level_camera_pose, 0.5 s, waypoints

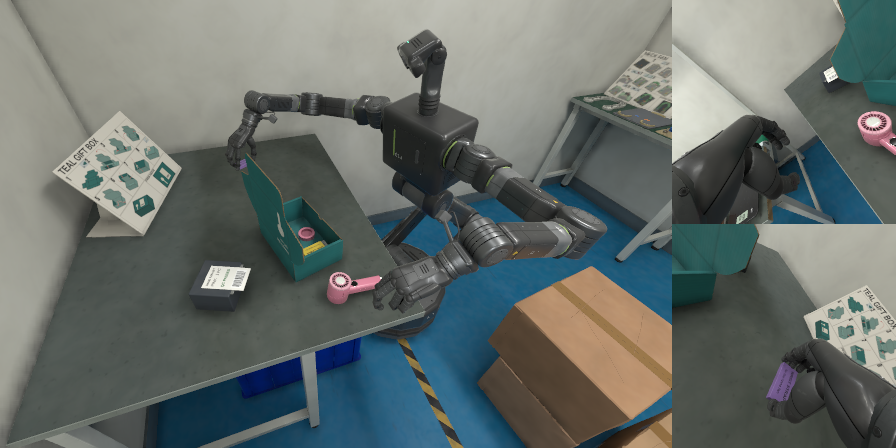R -337 643 1039, -1 100 1, -63 0 -78, 62, tips 15 14 124, 21 94 128, 4 89 125, -13 89 122, -28 90 109. L 131 567 369, -25 97 -6, 94 26 24, 44, tips 15 -17 124, 23 -76 125, 7 -77 125, -10 -40 66, -21 -40 59. Base. Camera 1569, 1 68 73, 100 -2 0
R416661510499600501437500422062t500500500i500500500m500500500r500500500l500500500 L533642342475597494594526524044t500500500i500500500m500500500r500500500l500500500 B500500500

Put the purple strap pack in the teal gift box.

R449657475500600501497501400047t499510499m501490499r500499500l500501500 Lr500500499
